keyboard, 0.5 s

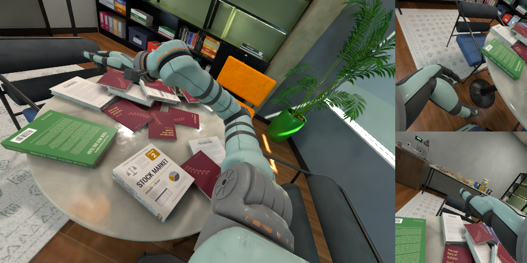R -166 230 344, -48 88 -5, -70 -35 63, 0, tips 54 81 67, 19 68 88, 4 70 93. L -293 319 -24, 71 55 44, 70 -50 -51, 41, tips 13 -3 104, 13 -76 105, 5 -36 62. Base. Head -61 33. Camera 1152, 24 66 71, 94 -35 0

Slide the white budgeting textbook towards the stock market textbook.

R> d81 f24 w81 k3 e15 l5
